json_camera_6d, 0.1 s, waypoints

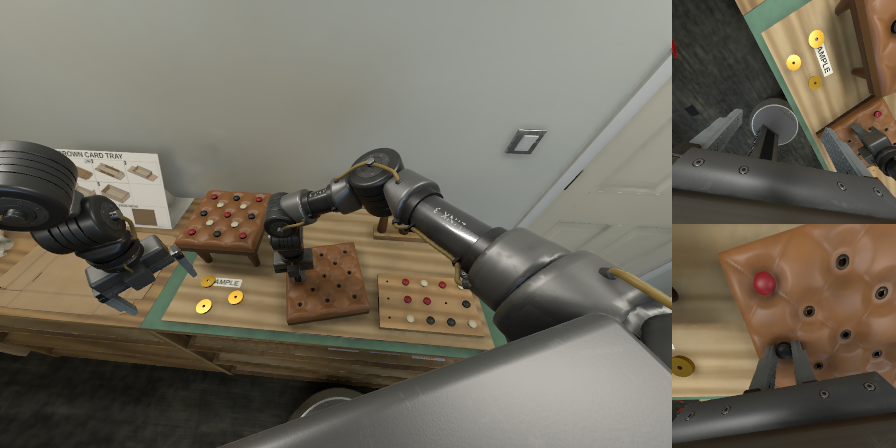R -122 169 747, 0 66 75, 99 -10 8, 22. L -367 138 494, 0 66 75, 71 -53 46, 110. Base. Head -16 49. Camera 746, 0 -66 -75
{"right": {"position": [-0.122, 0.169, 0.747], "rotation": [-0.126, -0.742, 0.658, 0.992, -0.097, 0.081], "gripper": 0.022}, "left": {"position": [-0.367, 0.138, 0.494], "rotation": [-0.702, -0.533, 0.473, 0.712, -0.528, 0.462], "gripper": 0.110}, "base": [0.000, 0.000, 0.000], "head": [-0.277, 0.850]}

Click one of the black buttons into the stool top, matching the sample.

{"right": {"position": [-0.122, 0.177, 0.757], "rotation": [-0.126, -0.744, 0.657, 0.992, -0.097, 0.080], "gripper": 0.000}, "left": {"position": [-0.367, 0.137, 0.495], "rotation": [-0.695, -0.538, 0.477, 0.719, -0.523, 0.458], "gripper": 0.110}, "base": [0.001, 0.000, 0.001], "head": [-0.260, 0.848]}
